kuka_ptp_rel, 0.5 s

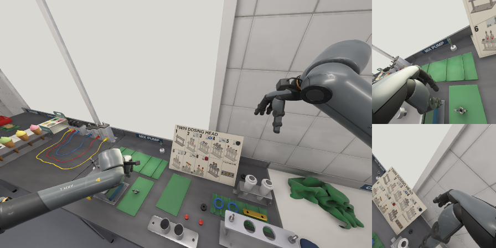R joints 43 76 -9 125 74 -97 48, 531 -276 482, 0 0 -100, 100 0 0, 96, tips 17 -13 122, 29 106 123, 6 107 125, -18 107 121. L joints 24 77 -49 121 33 -66 77, 531 313 148, -8 3 -100, -95 -29 7, 7, tips 17 -30 124, 25 -63 125, 6 -44 75, -13 -40 66. Torso joints 760. Base. Camera 140 3 714, 83 3 -55, 4 -100 0

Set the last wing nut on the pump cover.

R: PTP_REL {A1 -0.06, A2 0.01, A3 0.04, A4 -0.11, A5 0.01, A6 0.05, A7 -0.11}
L: PTP_REL {A1 -4.16, A2 -6.39, A3 -5.44, A4 -5.55, A5 -10.63, A6 1.36, A7 7.14}
L: GRIP(6.9)
